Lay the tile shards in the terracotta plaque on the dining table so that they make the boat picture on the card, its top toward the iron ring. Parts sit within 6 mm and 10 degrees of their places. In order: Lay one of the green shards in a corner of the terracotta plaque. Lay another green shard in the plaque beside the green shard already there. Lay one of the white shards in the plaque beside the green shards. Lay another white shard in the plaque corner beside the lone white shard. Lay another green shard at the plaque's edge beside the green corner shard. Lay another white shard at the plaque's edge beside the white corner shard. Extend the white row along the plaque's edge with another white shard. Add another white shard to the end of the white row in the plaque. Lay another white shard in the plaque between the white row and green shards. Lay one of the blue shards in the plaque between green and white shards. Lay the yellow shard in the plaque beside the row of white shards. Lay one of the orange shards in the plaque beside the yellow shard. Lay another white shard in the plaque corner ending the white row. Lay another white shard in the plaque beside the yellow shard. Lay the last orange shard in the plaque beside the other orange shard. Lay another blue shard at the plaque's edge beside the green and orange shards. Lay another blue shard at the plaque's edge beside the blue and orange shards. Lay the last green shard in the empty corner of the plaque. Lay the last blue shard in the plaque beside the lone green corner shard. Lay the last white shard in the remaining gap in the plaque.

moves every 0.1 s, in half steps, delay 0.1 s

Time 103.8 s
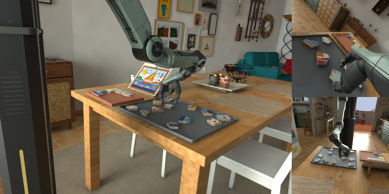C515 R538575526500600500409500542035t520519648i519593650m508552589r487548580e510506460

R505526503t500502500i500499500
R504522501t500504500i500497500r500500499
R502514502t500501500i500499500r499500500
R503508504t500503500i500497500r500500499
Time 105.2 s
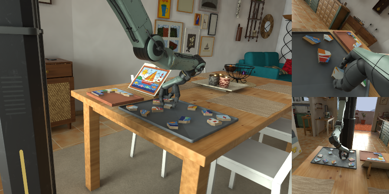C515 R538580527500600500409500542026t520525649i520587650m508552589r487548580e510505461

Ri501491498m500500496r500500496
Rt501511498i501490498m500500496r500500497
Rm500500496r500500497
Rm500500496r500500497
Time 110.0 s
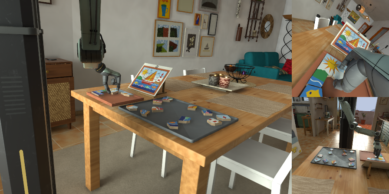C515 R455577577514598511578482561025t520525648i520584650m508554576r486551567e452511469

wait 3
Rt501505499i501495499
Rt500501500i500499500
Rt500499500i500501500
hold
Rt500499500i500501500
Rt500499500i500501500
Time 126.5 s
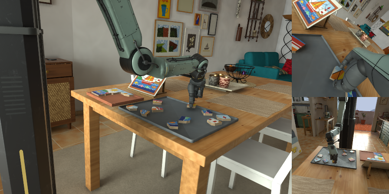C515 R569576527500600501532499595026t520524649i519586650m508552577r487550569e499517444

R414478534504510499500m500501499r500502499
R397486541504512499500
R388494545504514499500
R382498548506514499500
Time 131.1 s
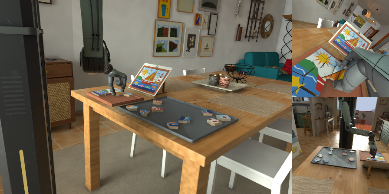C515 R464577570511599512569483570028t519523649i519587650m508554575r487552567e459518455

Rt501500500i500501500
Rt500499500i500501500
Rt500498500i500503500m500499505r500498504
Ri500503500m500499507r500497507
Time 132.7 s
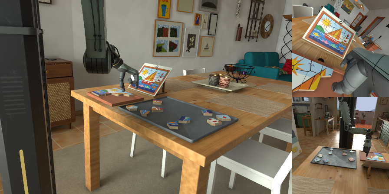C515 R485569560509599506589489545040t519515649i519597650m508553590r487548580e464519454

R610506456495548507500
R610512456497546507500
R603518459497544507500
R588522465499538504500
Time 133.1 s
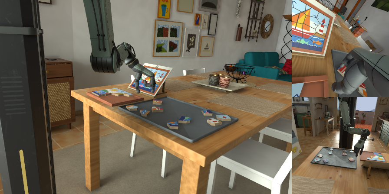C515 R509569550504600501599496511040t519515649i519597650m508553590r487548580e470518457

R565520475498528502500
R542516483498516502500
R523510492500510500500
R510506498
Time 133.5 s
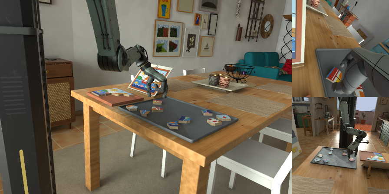C515 R524573543500600500599500488040t519515649i519597650m508553590r487548580e476516459

hold
hold
hold
R502516502
R502528502498500502500
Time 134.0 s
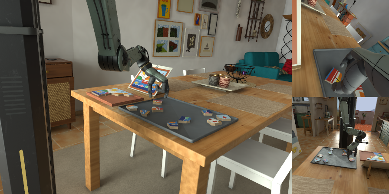C515 R525573543501600500599499487040t519515649i519597650m508553590r487548580e476516459

R503530504
R503526504t500501500
R502520502t500505500i500496500m500500499r500500499
R502514500t500501500i500499500m499500500r500501500
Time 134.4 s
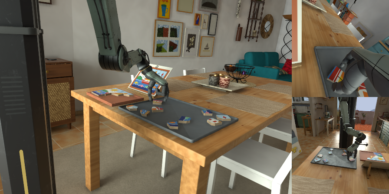C515 R525579543500600499599500487040t519515649i519597650m508553590r487548580e476516460

Rm499500500
Rm500500501
Rt500501500i500498500
R500504502t500505500i500494500r500499500
Rt500509500i500491500
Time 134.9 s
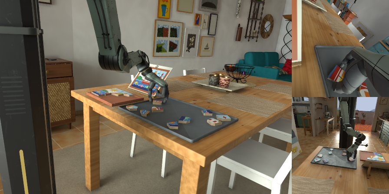C515 R525580543500600500599500487038t519517649i519595650m508553590r487549580e476516460

Rt500510500i500495500
Rt500499500i500499500
Rt501502499i501495499m500500499r500500499
Rt501505499i501490499m500499496r500500497
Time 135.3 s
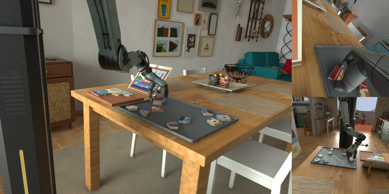C515 R525580543500600500599500487032t519521649i520591650m508553590r487548580e476516460

R502504502t500510498i501488498r500500496
Rt500511499i501490499m500500496
Rt500512498i501490498m500500496r500500496
Rm500500496
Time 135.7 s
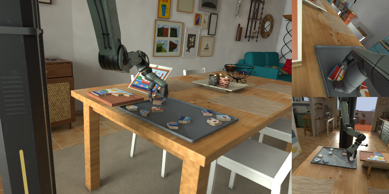C515 R525580543500600500599500487030t519521649i520589650m508552585r487548575e476516460

Ri501489498m500500496r500500497
Rm500500496r500501497
R502502502
R502492502t501511499m500500496r500501497
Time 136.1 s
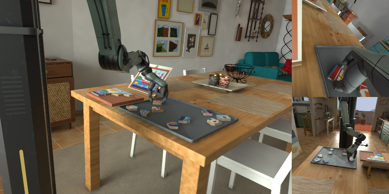C515 R525580543500600500599500487030t519522648i519589650m508552580r487549571e476516460

R498482502500496500500
R488474504500486498500m500501498r500501497
R479470506500476498500
R467472509500464498500m500502499r500501498
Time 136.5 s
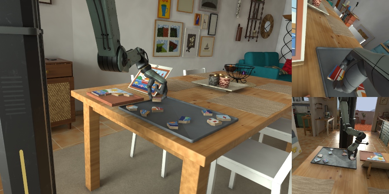C515 R523575543501600500600499495030t519521649i519589650m508553577r487550569e475517459

R456480513502452498500r500502499
R446488515502442498500
R441494514501436496500
R440498516501434496500
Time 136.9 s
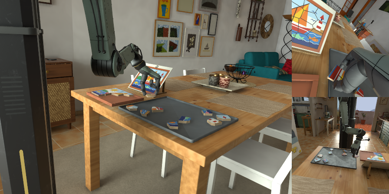C515 R510570547504600501592496539031t520521649i519589650m508554576r487552567e471521446

R440500516502434498500
R440500516504432499500
R440502516504432499500
R439502514504434499500
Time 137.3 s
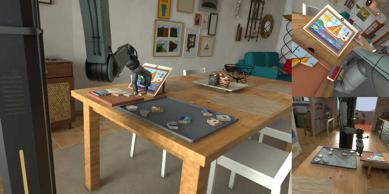C515 R498569550505600504565494575031t520521649i519589650m508554576r487552567e469523439

R439504514504434501500
R442504516504434501500
R444506515504436501500
R446506515505436503500
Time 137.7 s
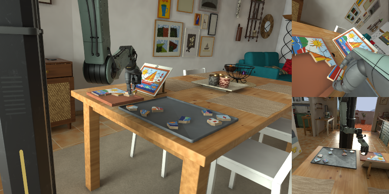C515 R483569553503600509515491598031t520521649i519589650m508554576r487552567e469524434

R446506515505436503500
R444508517505436503500
R442510518503434504500
R442510518503432504500
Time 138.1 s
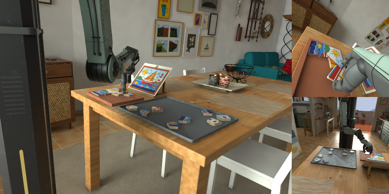C515 R469570557497599512466488593031t520521649i519589650m508554576r487552567e471523440

R444510517503434506500
R450510514501442506500
R458510513501452504500
R469508511501464504500
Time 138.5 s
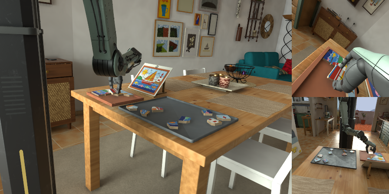C515 R459572560491599512432486572031t520521649i519589650m508554576r487552567e473520450

R483504507499478504500
R494502503498490502500
hold
hold
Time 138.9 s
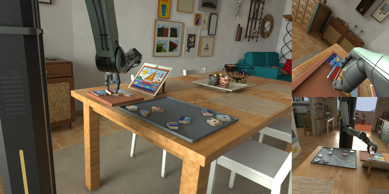C515 R455572561488599510422485561031t520521649i519589650m508554576r487552567e474517457

R504510501500500502500
R504516501
R504520501
R502520500t500512498
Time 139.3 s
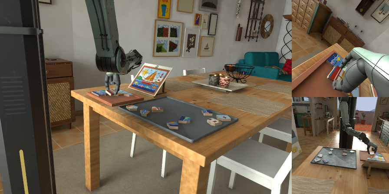C515 R455574561488599510423484561031t520521649i519589650m508554576r487552567e474517457

R502518500
R500514502500498500500
R501510504
R499506506
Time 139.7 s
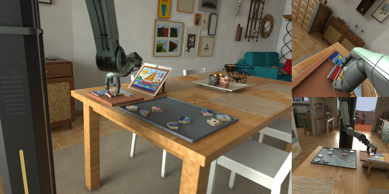C515 R455577561487599510422484561031t519522649i519589650m508554576r487552567e474517458

hold
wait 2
R502504502t500506499i501494499
Rt499500500i500499500
Rt500499500i500501500
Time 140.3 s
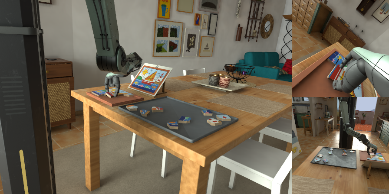C515 R455577561487599510422484561032t519521649i519589650m508554576r487552567e474517459

Ri500501500
Rt501500500i500501500
Rt500499500i500501500
Rt500498500i500503500m500499505r500498504
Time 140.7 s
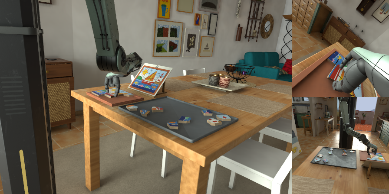C515 R455577561488599510422484561033t519520649i519590650m508554576r487552567e474517459

Rt500498500m500500507r500497507
Rm500500507r500497509
Ri500501500m500500507r500499507
R502500500i500501500m500499506r500500505
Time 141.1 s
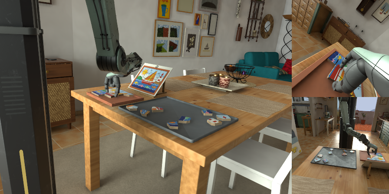C515 R455577561488599510422484561036t519518649i519593650m508554584r487549576e474517459

R504492499m500499505r500500503
R513484496500502500500i500501500
R531478489500506500500
R553478479498508498500m500500501r500500501
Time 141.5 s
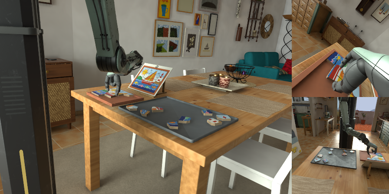C515 R458573560488599510423484562036t519518649i519594650m508553589r487549579e475518456

R574480470498510498500
R591486461498514498500
R602492455498516498500
R610498452495518497500
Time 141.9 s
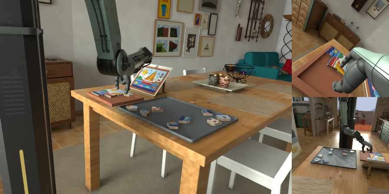C515 R474569552490599510429486569036t519518649i519594650m508553590r487549580e477519451

R612498451495518497500
R612500451495516497500
R612500453495516497500
R612500453495518497500
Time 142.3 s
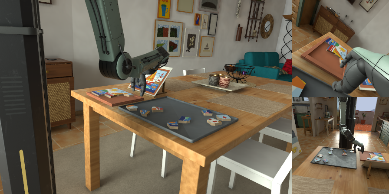C515 R498568541493599509438488578036t519518649i519594650m508553590r487549580e481521444

R612500453495518497500
R614502453495518497500
R614504453495518497500
R614504453495518497500
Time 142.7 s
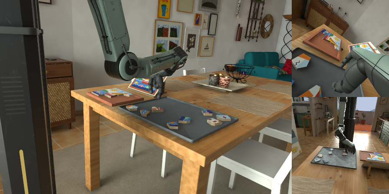C515 R526567528496600508451491587036t519518649i519594650m508553590r487549580e489520441

R612506453495516497500
R614506453495516497500
R614506453496518499500
R614506453496518499500
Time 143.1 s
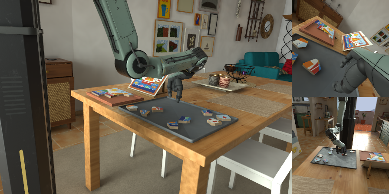C515 R550568517497600506463494593036t519518649i519594650m508553590r487549580e499517440

R612508453495518497500
R612508453495518497500
R614510453495518497500
R614512453495518497500
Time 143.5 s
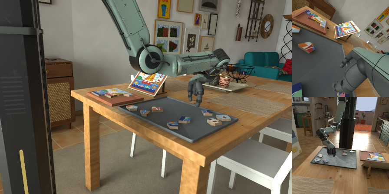C515 R575569506499600503476497597036t519518649i519594650m508553590r487549580e512512440

R614516453496518499500
R604518456496516499500
R588518465498512498500
R567518475497510496500
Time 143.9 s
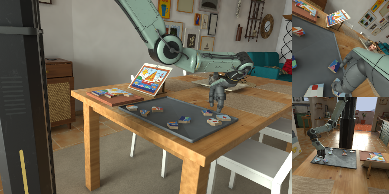C515 R596572496499600501488499599036t519518649i519594650m508553590r487549580e528502439

R546516484497508496500
R527512493
hold
hold
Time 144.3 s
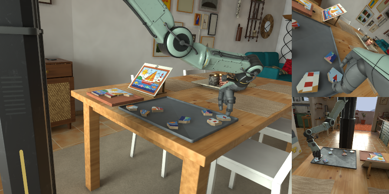C515 R602573493500600500492500600036t519518649i519594650m508553590r487549580e532498439

R505506503
hold
R507512503
R507526505
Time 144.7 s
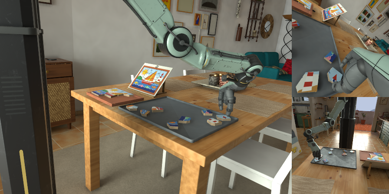C515 R602573493500600500491500600036t519518649i519594650m508553590r487549580e532498439

R507532507
R507532505
R507526503t500502500i500498500
R507520503t501506500i501494500m500500498r500500498
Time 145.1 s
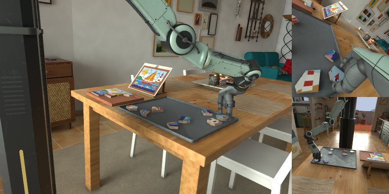C515 R602579494500600500491500600036t519518649i519594650m508553590r487549580e535496440

R507514503t500502500i500499500m500499500r500499500
Rt500499500m500500501r500499500
Rt500498500m500500501r500500501
Rt500501500i500498500
Rt500506500i500494500
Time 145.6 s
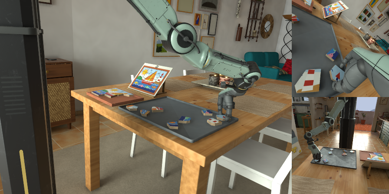C515 R602580494500600500491500600033t519520649i519592650m508552590r487548580e535495440

Rt500509500i501491500
Rt500505500i500496500
Rt500500499i500499500
Rt500503499i500496499m500500499r500500499
Rt501508499i501491499m500500496r500500496
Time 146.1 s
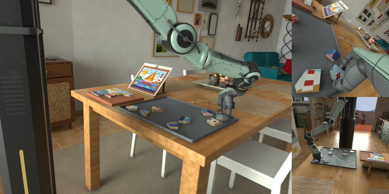C515 R602580494500600500491500600027t519524649i520588650m508552589r487548580e535495440

Rt501511499i501490499
Rm500500496r500500496
Rt500512498i501489498m500500496r500500497
Rm500500496r500500497
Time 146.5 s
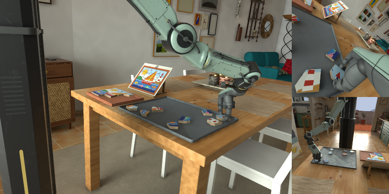C515 R602580494500600500491500600025t520525649i520587650m508552584r487548575e535495440

Rt501511498m500500496r500500497
Rm500500496r500501497
hold
Rm500500497r500501497
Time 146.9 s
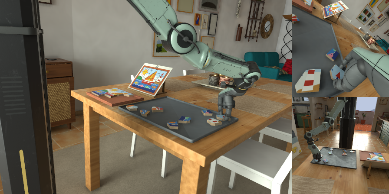C515 R602580494500600500491500600025t520525649i519587650m508552580r487549571e535495440

R509510503
Rm500501498r500501497
hold
hold
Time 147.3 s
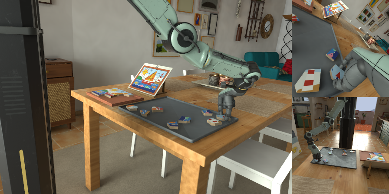C515 R603580494500600500491500600025t520525649i519586650m508553577r487550568e536495440

R507498503m500501499r500501499
R501486504
R486476512500502502500
R469472521502506502500
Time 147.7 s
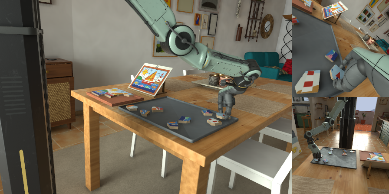C515 R602577494500600500492500600026t520525649i519586650m508554576r487551567e534497440

R454476528502510500500
R441482536500514500500
R428488544502516502500
R411492553502518502500
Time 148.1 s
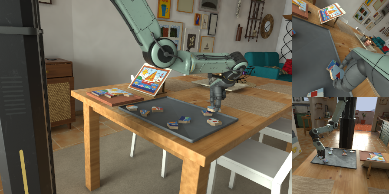C515 R588571502500600501502499600026t520525649i519586650m508554576r487551567e515511439

R402496557502522502500
R398498557504522499500
R400500557504522499500
R402500559502522502500
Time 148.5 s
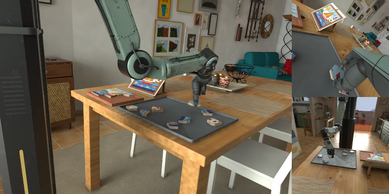C515 R568569513501600503517497599026t520525649i519586650m508554576r487551567e499518437

R400500559502520502500
R400502557504520499500
R400504557504522499500
R400504557504522501500
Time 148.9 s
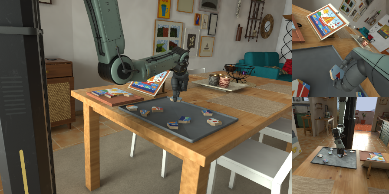C515 R542569528502600504535495593026t520525649i519586650m508554576r487551567e480523433

R400504557504522501500
R400506557504522499500
R400508559504520499500
R400510559502520500500
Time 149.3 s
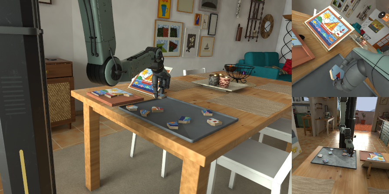C515 R522569539504600506549493587026t520525649i519586650m508554576r487551567e474524431

R400510559502522500500
R398512557504522501500
R407514552504520501500
R422512545502516500500
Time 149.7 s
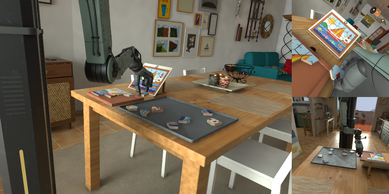C515 R497571553506600507564490577026t520525649i519586650m508554576r487551567e469523438

R443510534500512500500
R463508522500508502500t500511498i502489498
R482506511500504502500
R495504505
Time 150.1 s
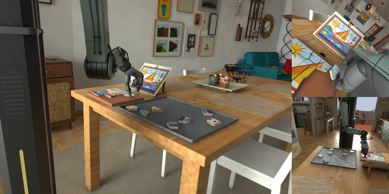C515 R488572558507600507569490572026t520525649i520586650m508554576r487551567e467522444

hold
hold
R504510499500502500500
R504518499500504500500
